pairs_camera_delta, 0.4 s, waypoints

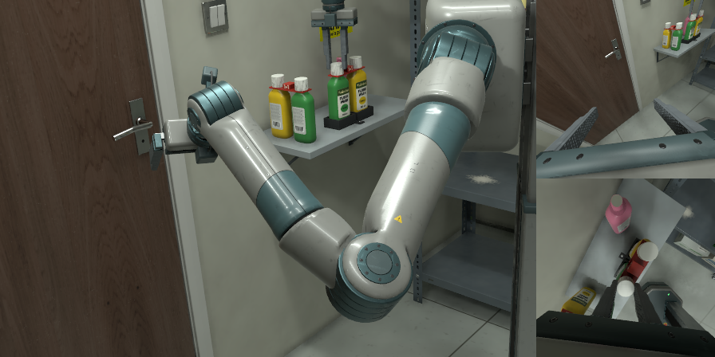R 207 -343 2084, 9 92 37, 92 6 -39, 37. L -142 -35 1286, -24 27 93, 96 -9 28, 128. Base. Camera 682, -9 -92 -38

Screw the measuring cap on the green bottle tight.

R: position x=+1 y=+0 z=+0 rotation rx=+0.2 ry=+2.6 rz=+1.0 grip=-36 | L: position x=+0 y=+0 z=+0 | base forward=+0 left=+0 turn_left=+0.0
